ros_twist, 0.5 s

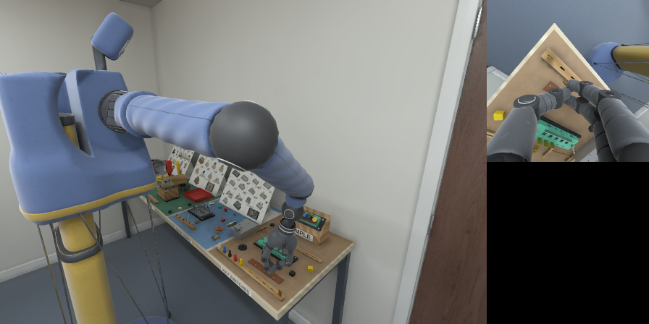R 402 -615 91, -9 22 -97, -65 73 23, 0, tips 0 -6 174, 15 7 177, -15 4 176. Base. Camera -180 -1102 720, 64 72 -26, 75 -67 -1

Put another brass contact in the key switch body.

twist: {linear: {x: 0.164, y: 0.137, z: 0.014}, angular: {x: -0.14, y: 0.01, z: 0.00}}
gripper: {position: 0.000}
thumb: {thumb_x: 0.000, thumb_y: 0.000, thumb_z: 0.000}
index: {index_x: 0.000, index_y: 0.000, index_z: 0.000}
middle: {middle_x: 0.000, middle_y: 0.000, middle_z: 0.000}
cmd_vel: {linear: {x: 0.000, y: 0.000}, angular: {z: -0.001}}
